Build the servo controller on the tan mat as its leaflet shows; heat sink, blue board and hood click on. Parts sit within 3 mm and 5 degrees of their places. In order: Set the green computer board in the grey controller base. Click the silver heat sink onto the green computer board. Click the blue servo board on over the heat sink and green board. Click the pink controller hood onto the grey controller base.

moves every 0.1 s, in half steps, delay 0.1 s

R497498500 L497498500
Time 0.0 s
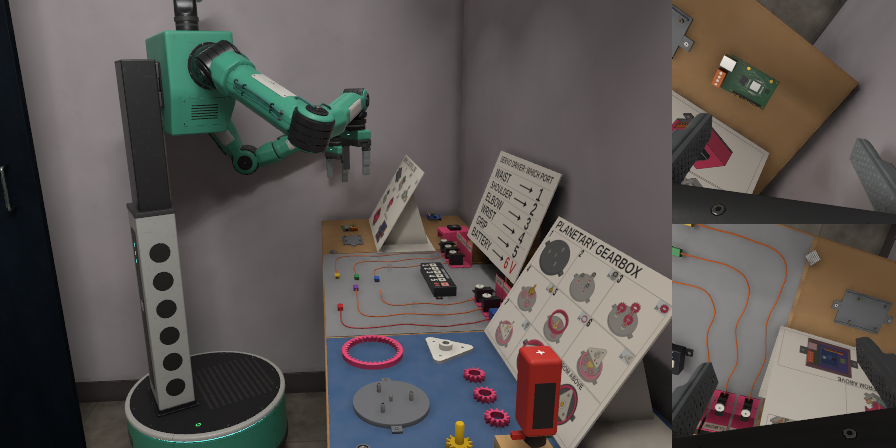C515 R515570670500600500453500588110e484528583 L500592763500600501453499588110e412571766

B500496500
B499486500
B498474500
B497462500
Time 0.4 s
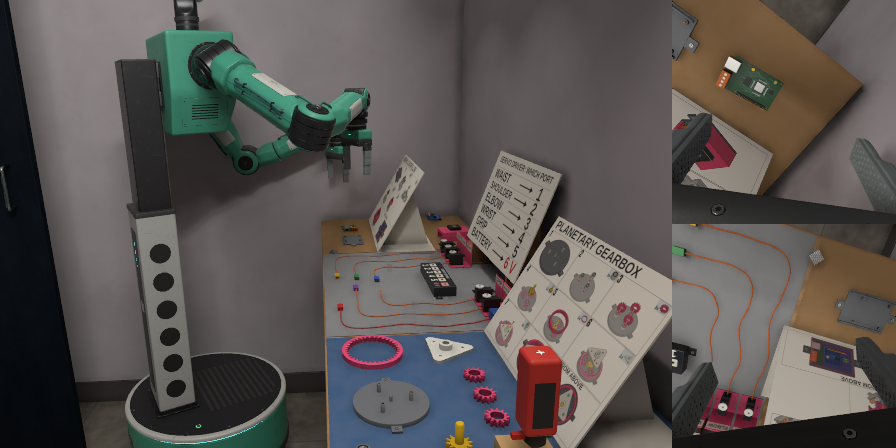C515 R517569667500600499453501588110e485527581 L501592760500600500453500588110e413571764

B496452500
B495447500
B496446499
B496446499
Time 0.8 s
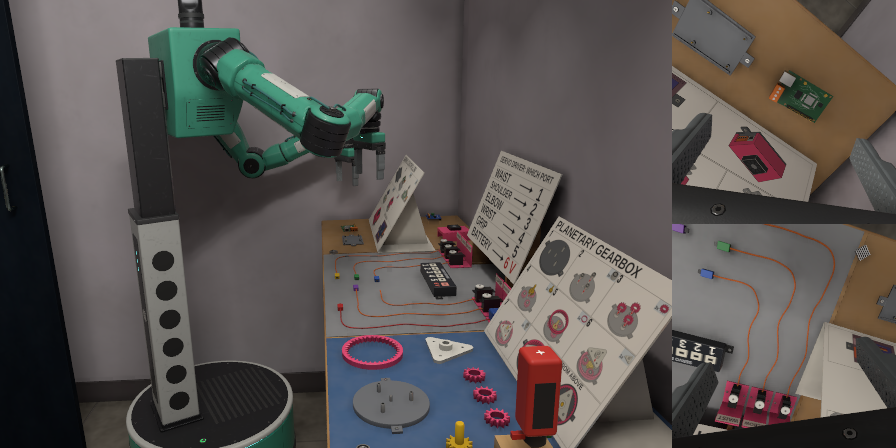C515 R526570646500600500453500588110e493527563 L510592739500600501453499588110e421571746

B496451500
B497459500
B498469500
B498482500
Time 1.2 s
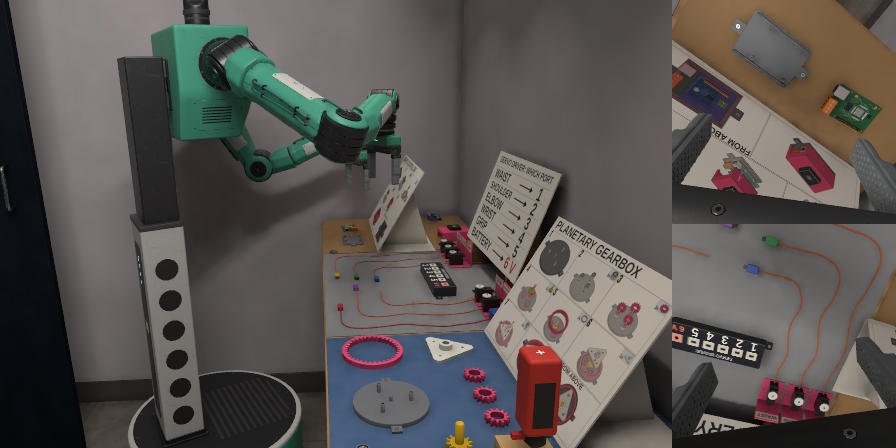C515 R534570627500600500453500588110e502528543 L518592720500600501453499588110e430571726

hold
hold
hold
hold
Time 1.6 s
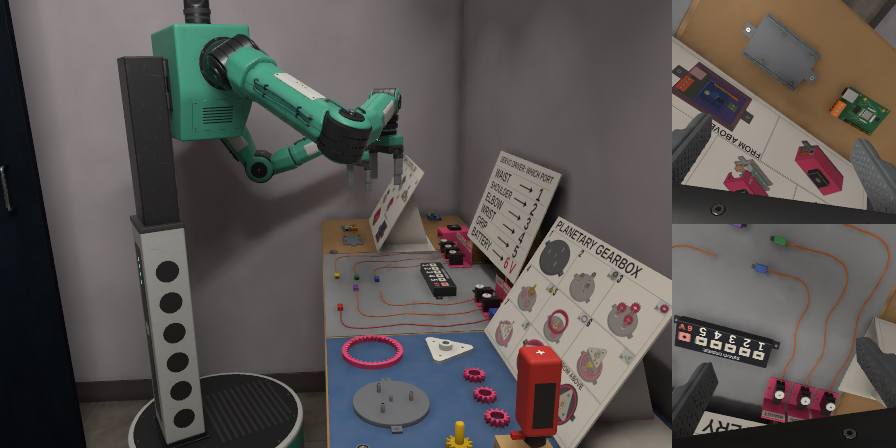C515 R534569626500600500453500588110e503528539 L519592719500600500453500588110e431571722

hold
hold
hold
hold
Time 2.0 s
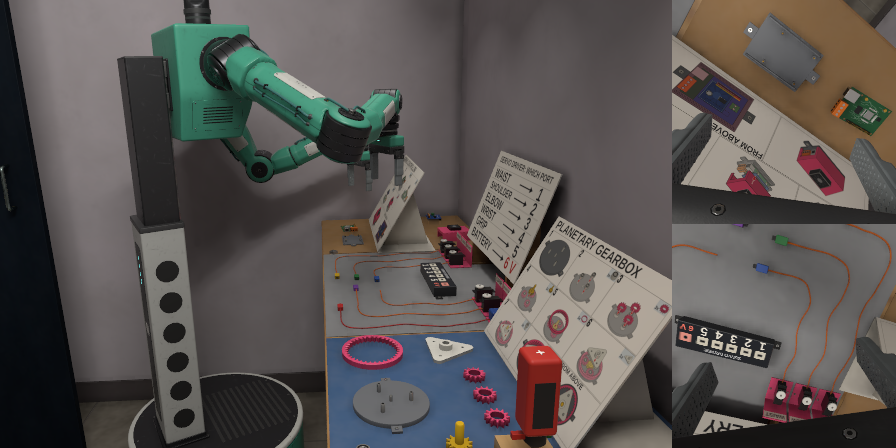C515 R535570625500600500453500588110e503527539 L519592718500600501453499588110e432571722

hold
hold
L492508519500504500500
L486522540500510500500
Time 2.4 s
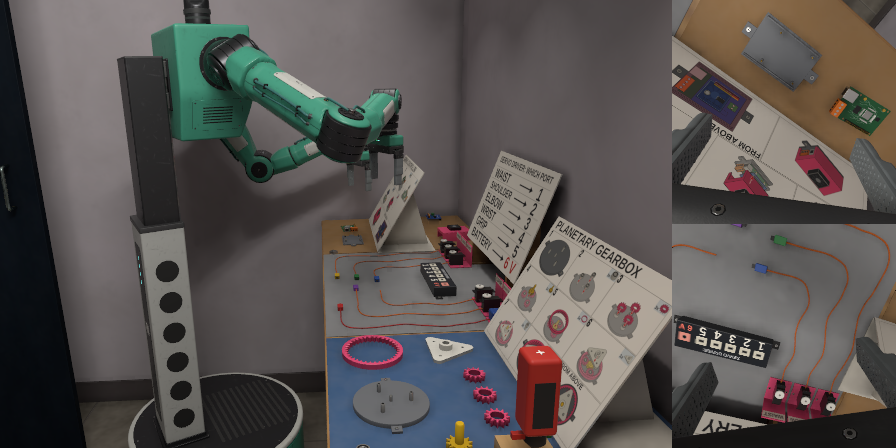C515 R535570625500600500453500588110e503528539 L519592719500600501454499589110e432571722

L482542557500514500500
L481560565498518499500
L481570565498518499500
L480576559500518500500
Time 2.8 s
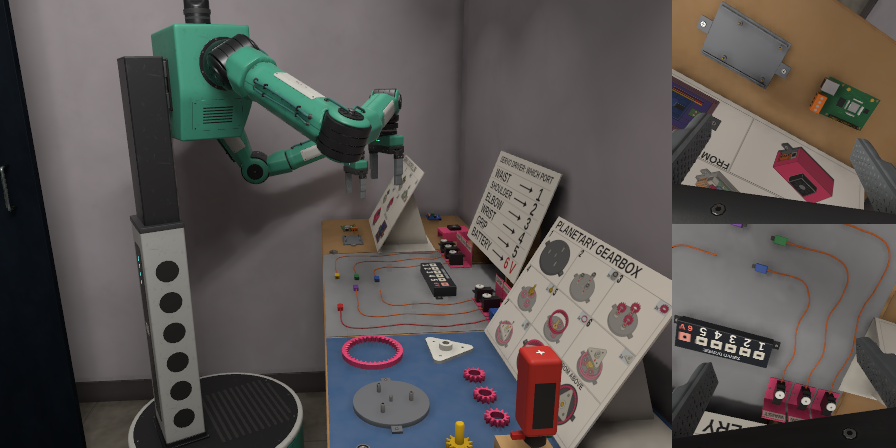C515 R535570625500600500453500588110e503528539 L516603731500600500464500593110e426573729

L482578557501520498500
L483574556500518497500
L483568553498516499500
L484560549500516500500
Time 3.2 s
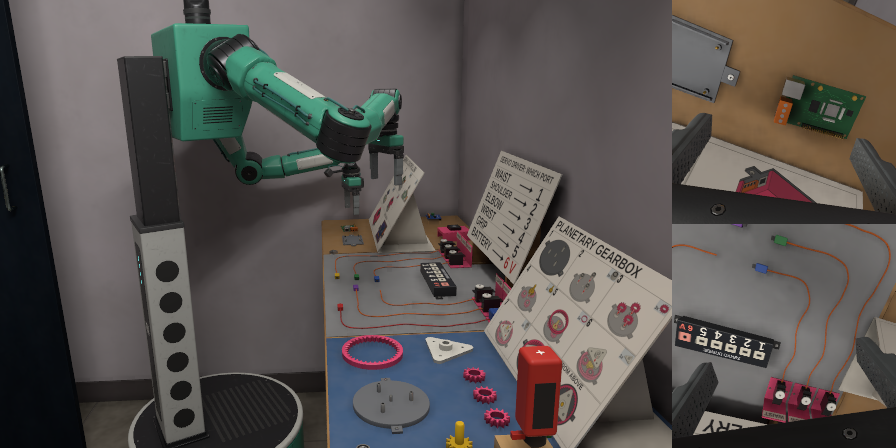C515 R535570625500600500453500588110e503527539 L512621744500600500478500598110e419575737

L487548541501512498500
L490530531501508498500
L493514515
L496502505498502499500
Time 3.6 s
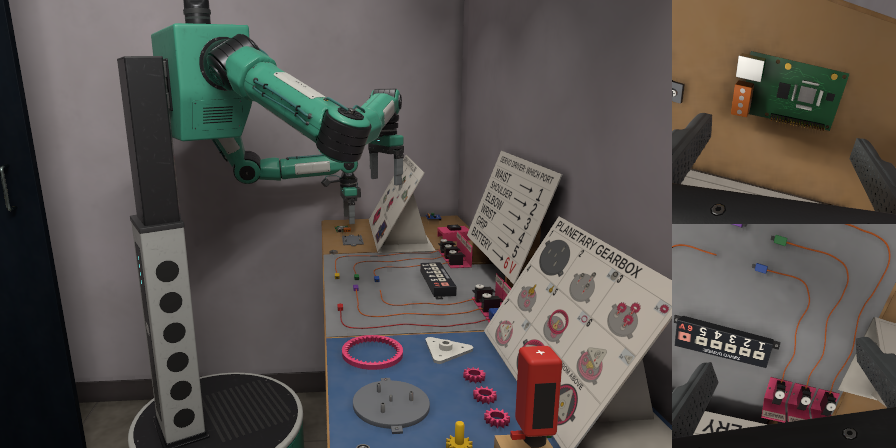C515 R535570625500600500453500588110e503527539 L510630752500600500486500599110e416575742

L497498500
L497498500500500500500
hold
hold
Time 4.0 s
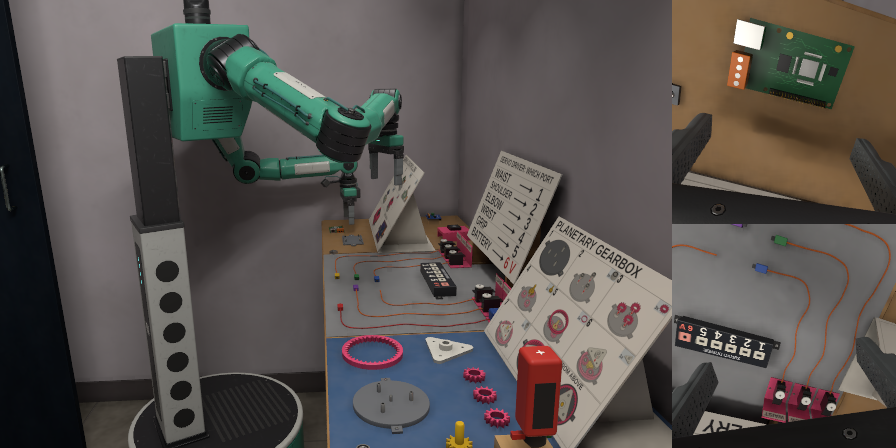C515 R535570625500600500453500588110e503527539 L510630752500600500487500599110e416575742

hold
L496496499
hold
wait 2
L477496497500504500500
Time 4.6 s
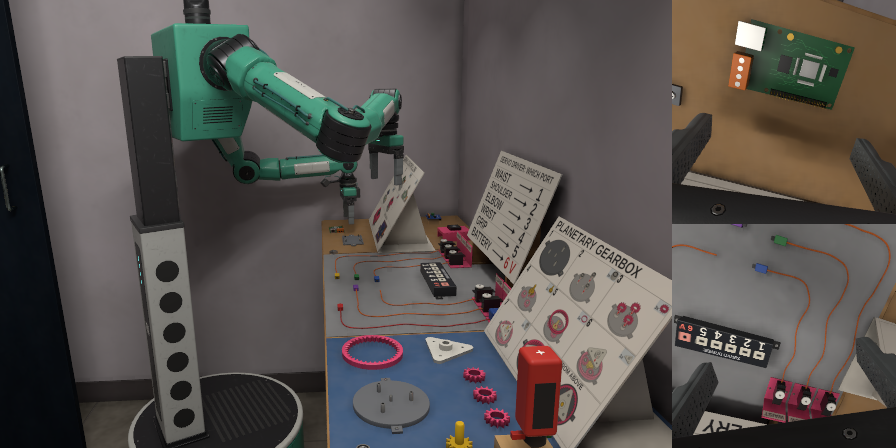C515 R535570625500600500453500588110e503527539 L510630751500600500487500599110e416575742

L455496492500508500500
L441502490500508500500
L442508489500508500500
L464508494500506500500
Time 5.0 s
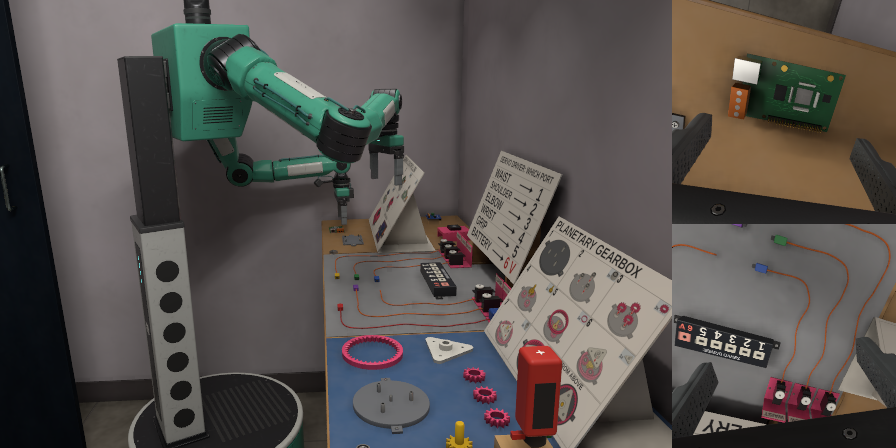C515 R535570625500600500453500588110e503527539 L502630750500600500491500600110e408578742

L488502498
hold
hold
L499518502500500500491
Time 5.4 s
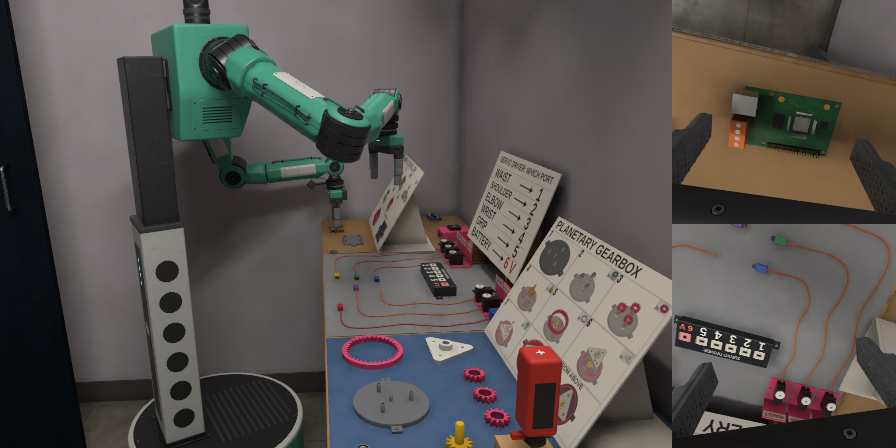C515 R535570625500600500453500588110e503527539 L497631749500600500494500600110e404579743

L499536502
L497534500
L498520499
L498510499
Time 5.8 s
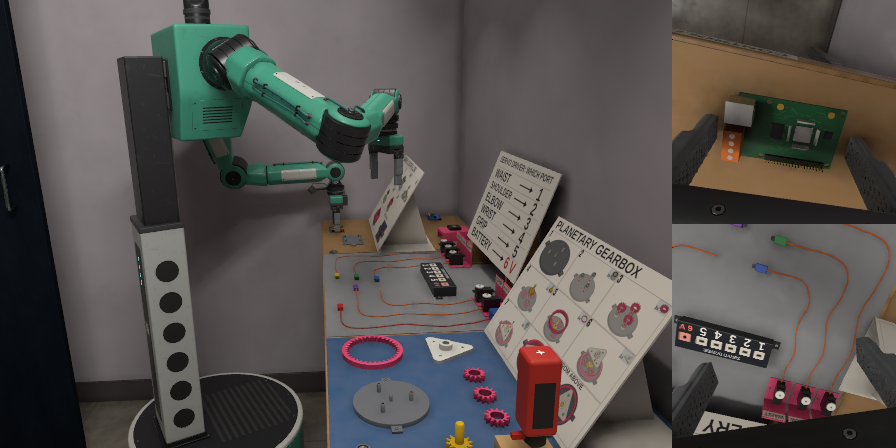C515 R535570625500600500453500588110e503527539 L498637749500600500494500600101e404579742

L499506502
hold
hold
hold
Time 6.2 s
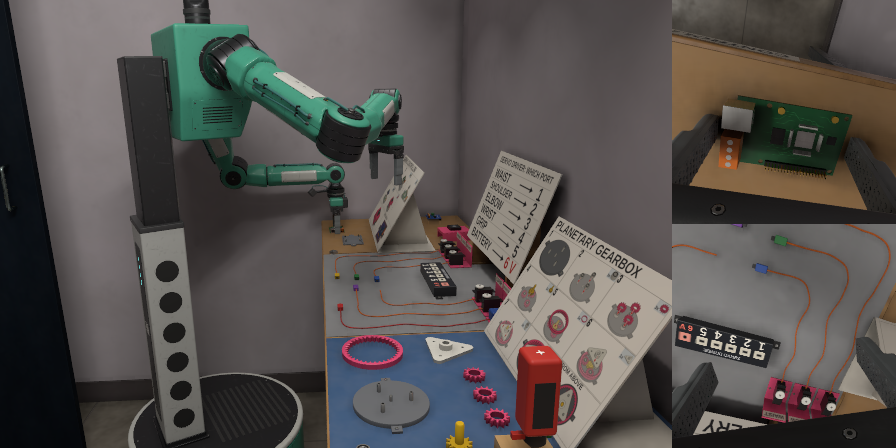C515 R535569625500600500453500588110e503527539 L498639749500600500494500600101e404579742

L499500502498500499460
L497500500498500499460
L497500500500500500460
hold
hold
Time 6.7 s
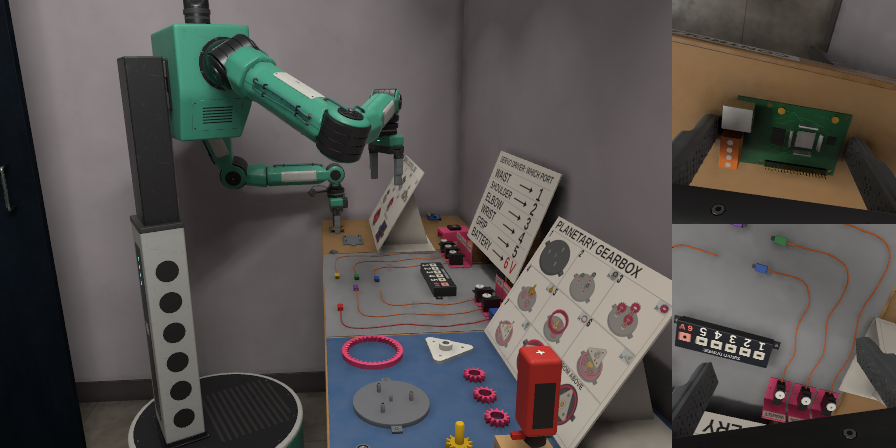C515 R535570625500600500453500588110e503527539 L498639749500600500494500600096e404579741

L497500500498500499490
L497500500498500499490
L497500500500500500490
hold
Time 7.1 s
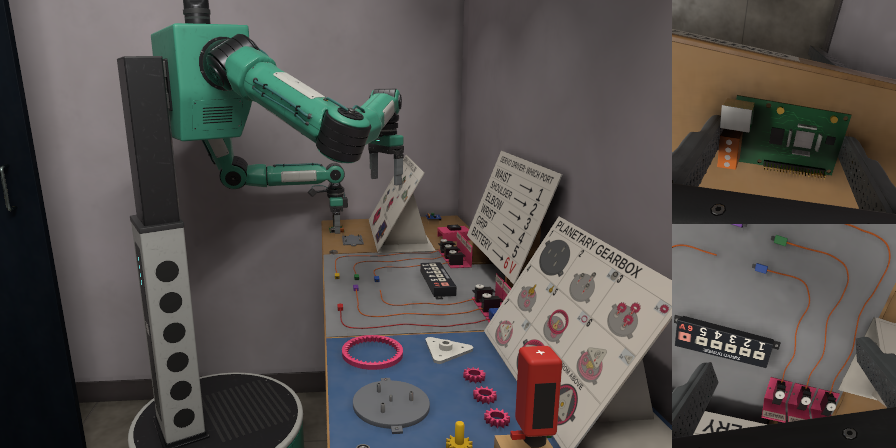C515 R535570625500600500453500588110e503527539 L498639749500600500494500600091e404579742

hold
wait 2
L503482487
L511464468498502499500
L521460440
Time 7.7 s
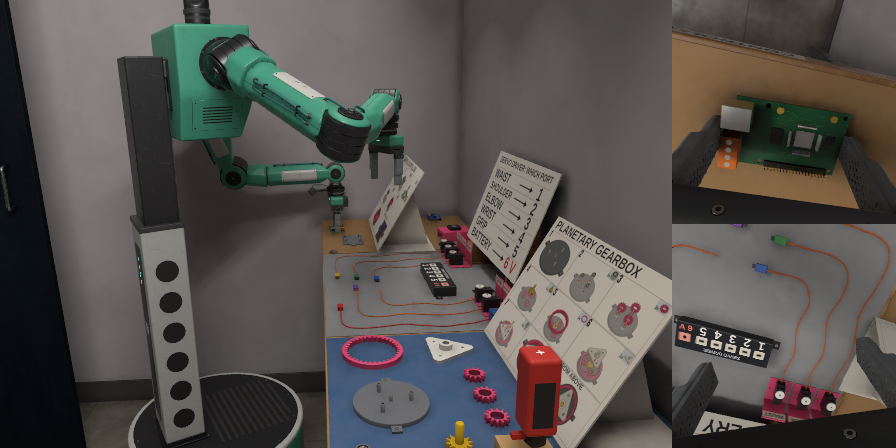C515 R535570625500600500453500588110e503527539 L498636747500600500494500600091e404579741

L528466417
L533474406500502500500
L534484404
L531498412500502500500
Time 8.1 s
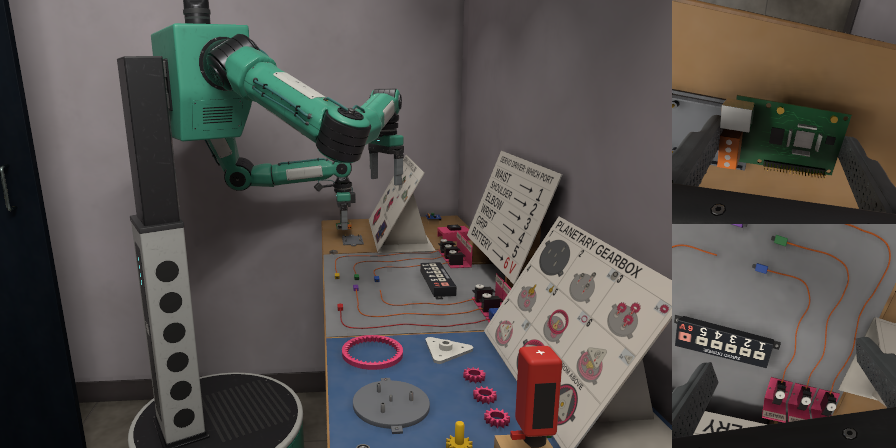C515 R535570625500600500453500588110e503527539 L506630728500600500495500600091e411579733

L527504422
L521510440
L513514459
L504508480
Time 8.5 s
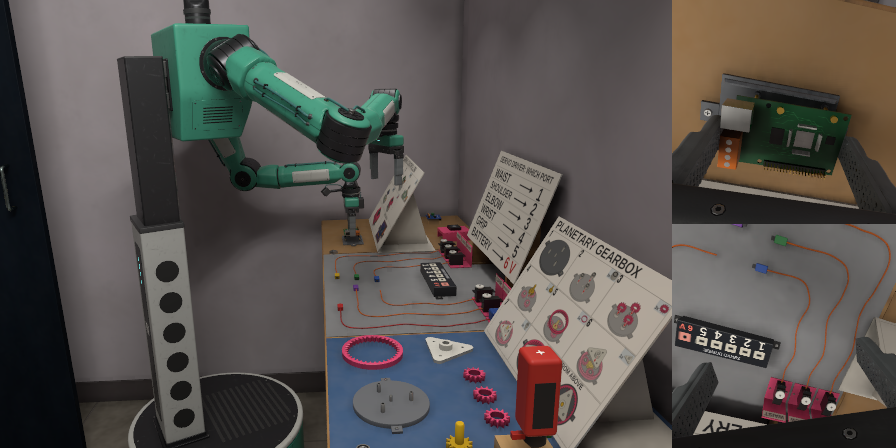C515 R535570625500600500453500588110e503528539 L512632713500600500496500600091e418578724

hold
hold
hold
hold
hold
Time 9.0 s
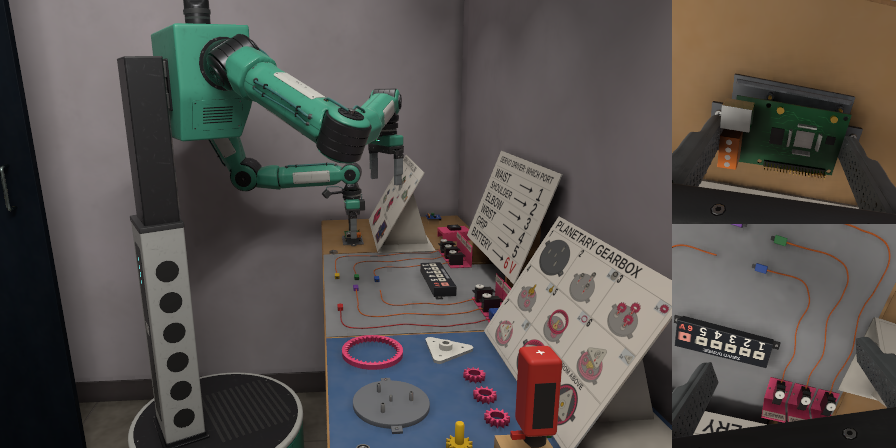C515 R535570625500600500453500588110e503528539 L512632711500600500496500600091e419578722

L497506500500502500500
L497514500
L497514500
L497510500
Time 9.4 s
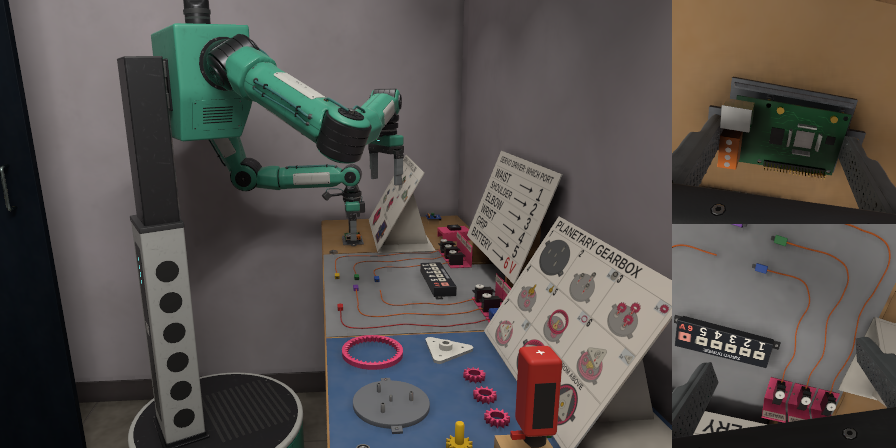C515 R535570625500600500453500588110e503528539 L512635711500600500497500600091e419578722

L497508500
L497506500
hold
hold
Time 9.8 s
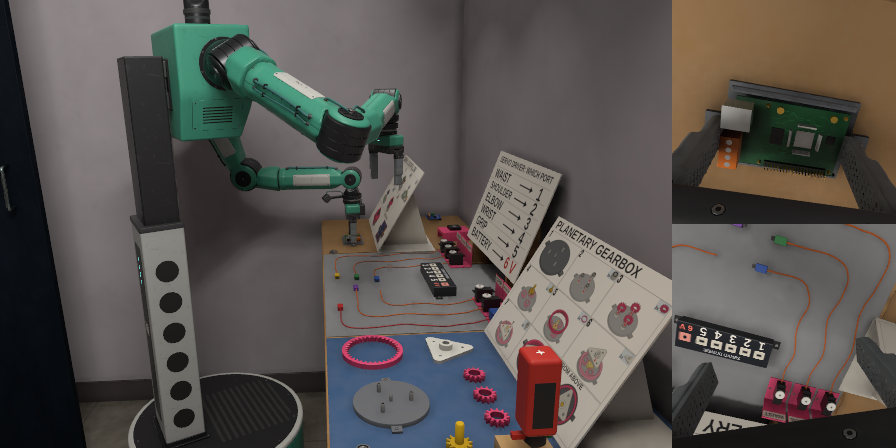C515 R535569625500600500453500588110e503527539 L512636711500600501497499600091e419578722

L497498500
hold
L499498502500500500500
hold
L497498500500500500511
hold
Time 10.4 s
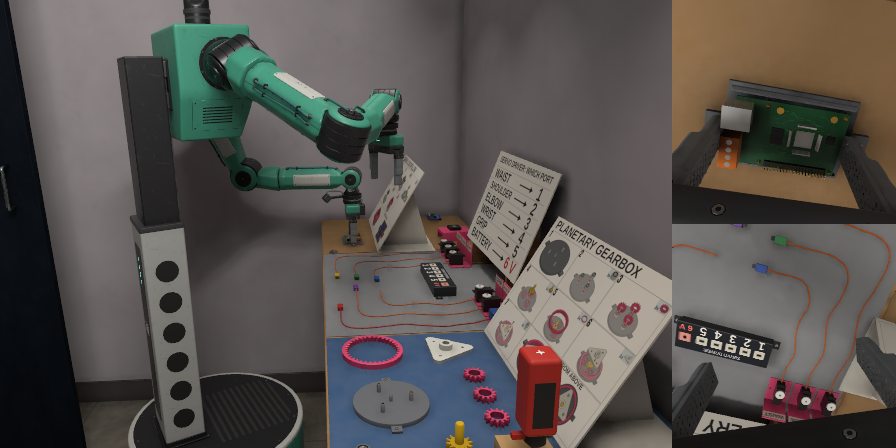C515 R535570625500600500453500588110e503528539 L512636711500600501497499600091e419578722

hold
hold
L497492500
L497476500498500499500
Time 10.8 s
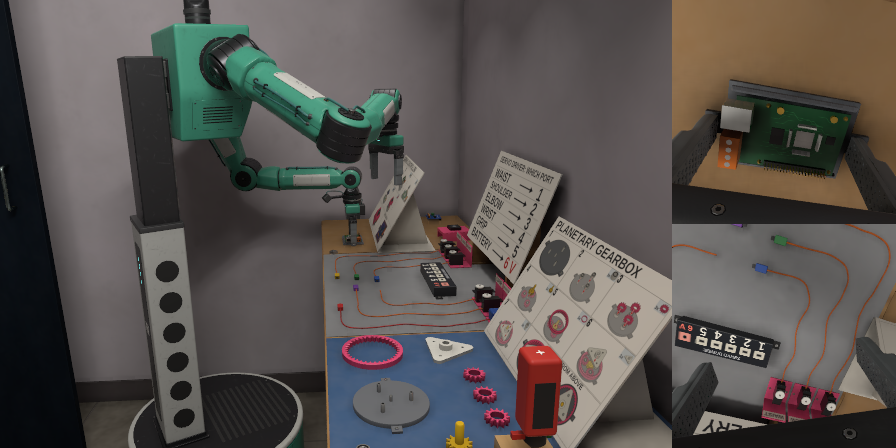C515 R535570625500600500453500588110e503528539 L512636711500600501497499600102e419578722

L495458496498506499500
L492438488500522500500
L484434469500534500460
L470454442500542500460
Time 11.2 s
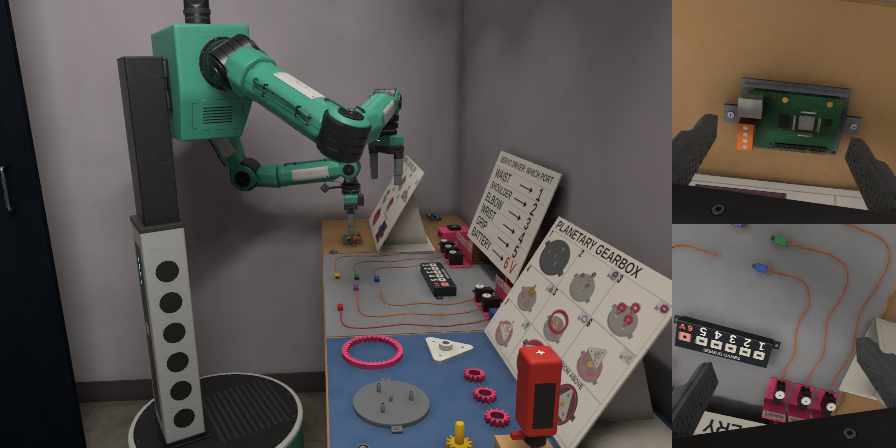C515 R535570625500600500453500588110e503528539 L511625709500600500508500600100e418578723

L458482419500546500460
L454508411500546500476
L454528414499544502500
L458536422499540502500
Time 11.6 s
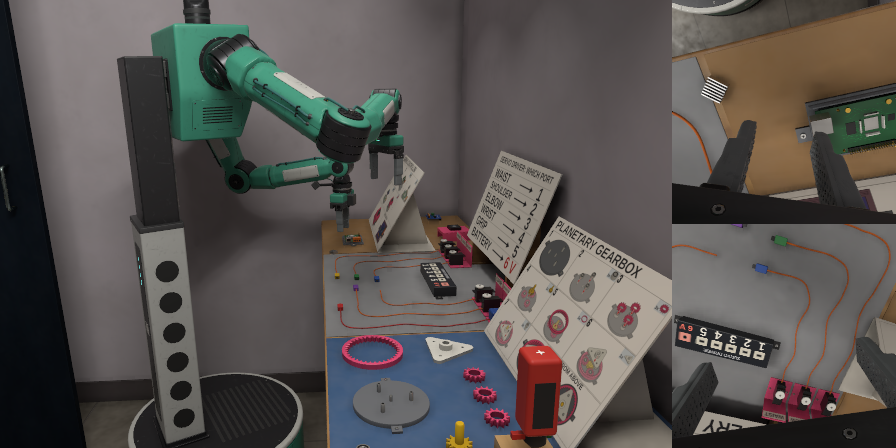C515 R535570625500600500453500588110e503527539 L502624691500600500542499591044e415580721

L466534434500534500500
L474528450498528499500
L481518469498518499500
L490508487500508500500
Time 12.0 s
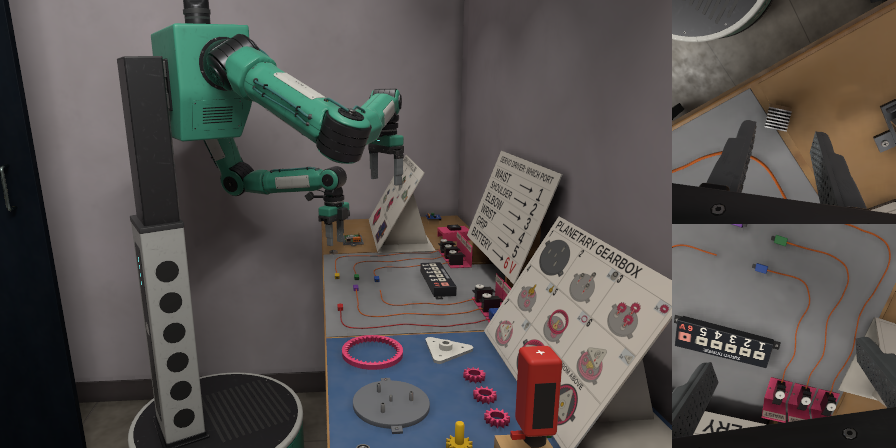C515 R535570625500600500453500588110e503528539 L496631678500600500562500578044e412581718

hold
hold
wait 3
L496498502
hold
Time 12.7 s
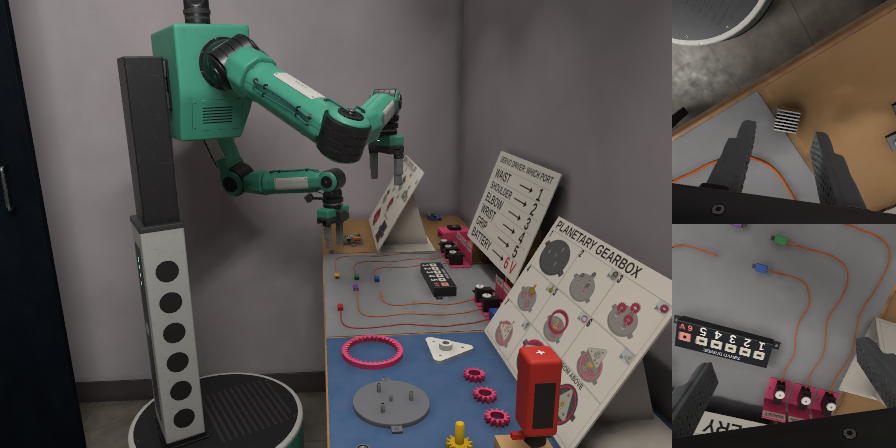C515 R535570625500600500453500588110e503528539 L496632677500600500564500577044e411581718

hold
L495512506500502500500
L494526508500504500486
L493526505
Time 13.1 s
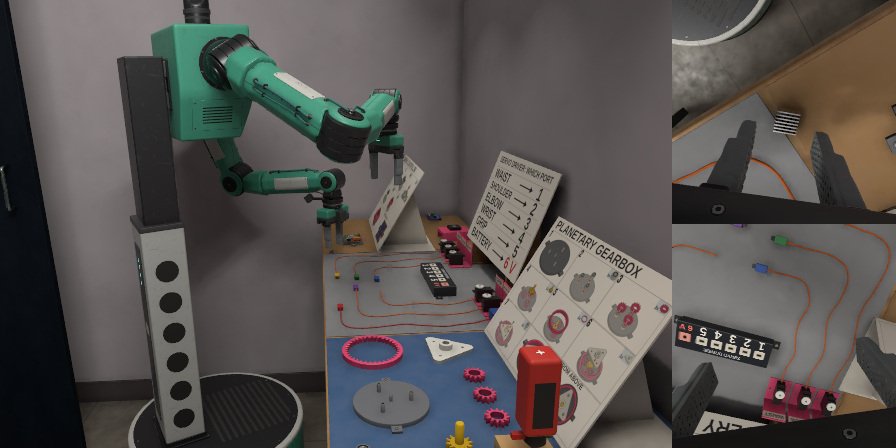C515 R535570625500600500453500588110e503528539 L495633677500600500564500577044e411581718

L496516502
L499508502
L497504500
L497500500
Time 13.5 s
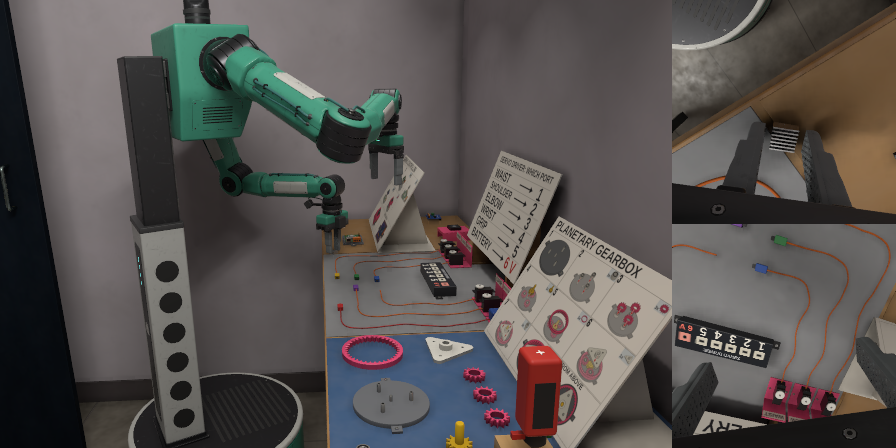C515 R535570625500600500453500588110e503528539 L495637678500600500565500576030e410581719

hold
L499498502498500499470
hold
hold
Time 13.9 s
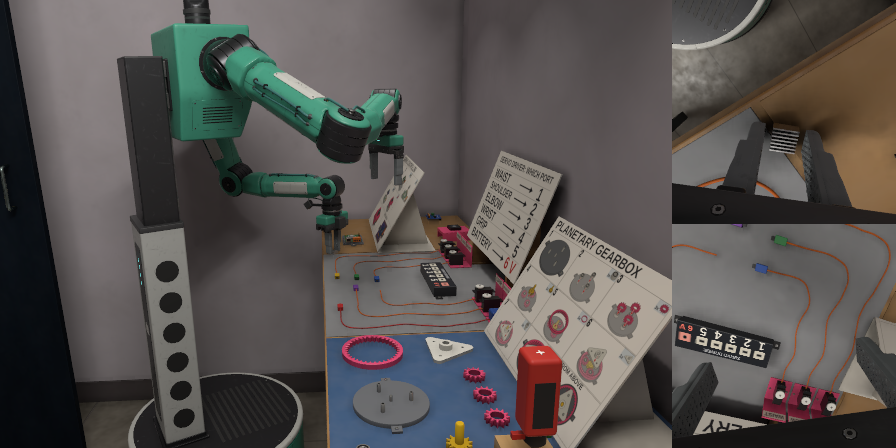C515 R535570625500600500453500588110e503528539 L495637678500600500565500576027e410582719

hold
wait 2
L504480514500514500500
L512462533500528500500
L523458560500542500500
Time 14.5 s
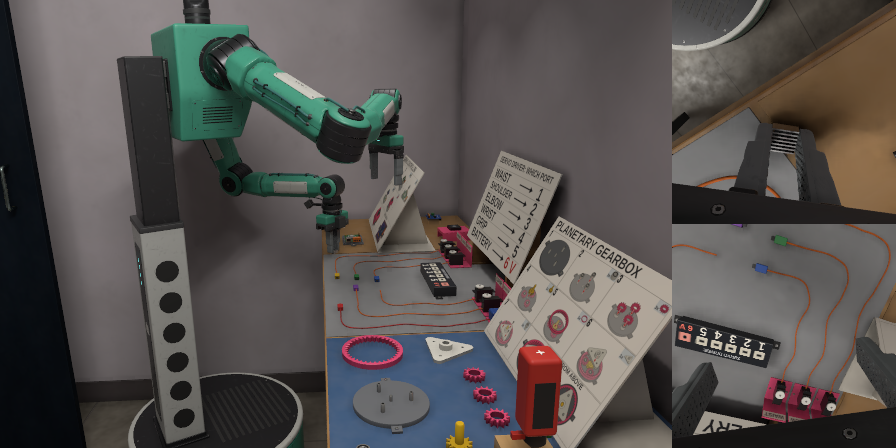C515 R535570625500600500453500588110e503528539 L496636679500600500568500573020e411581720

L534464582500552500500
L539476591500556500500
L541486592500556500500
L539494588500552500500
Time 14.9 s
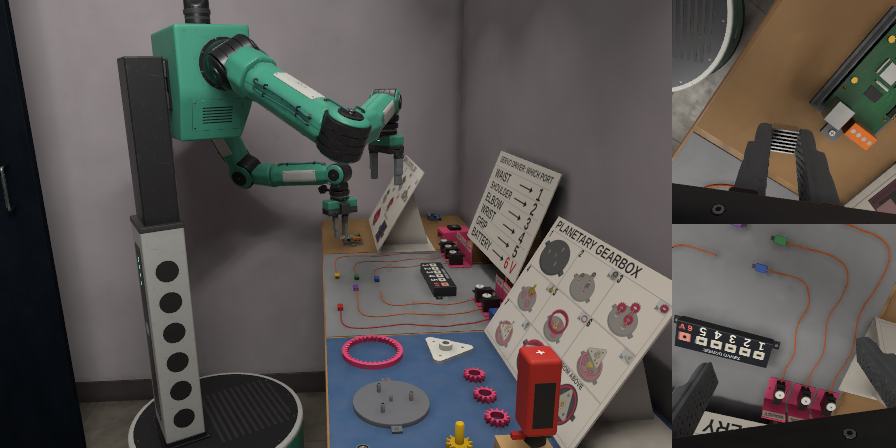C515 R535570625500600500453500588110e503528539 L503629695500600500590500543020e417576735

L534502579498546499500
L523510560498536499500
L516514541501526498500
L508508519501514498500
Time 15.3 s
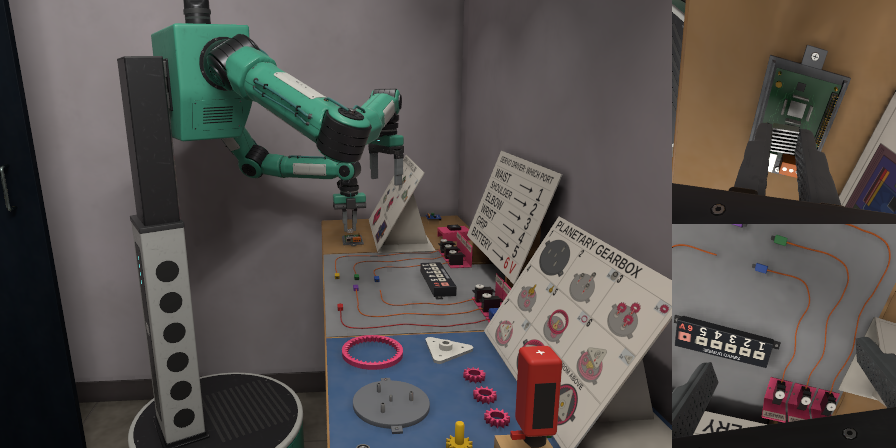C515 R535570625500600500453500588110e503527539 L510630712499600500600501509020e423570747

hold
hold
hold
hold
L497504503
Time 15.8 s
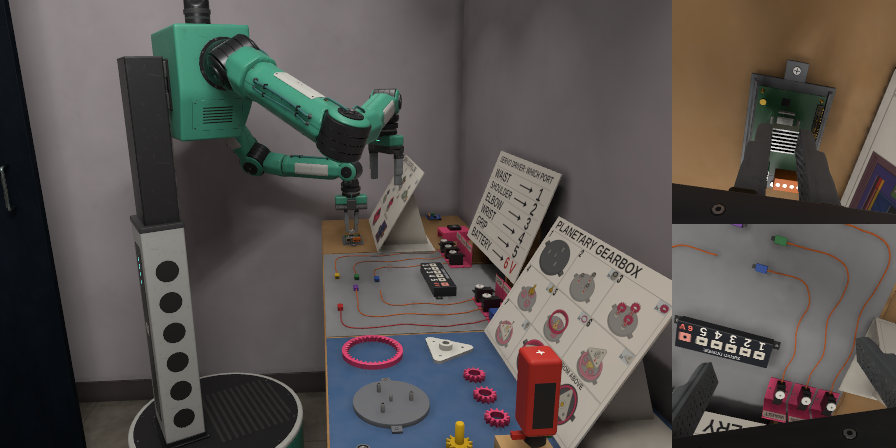C515 R535570625500600500453500588110e503527539 L511631715500600500600500503020e424569748

L497508503
L496510502
L497508500
L497510500
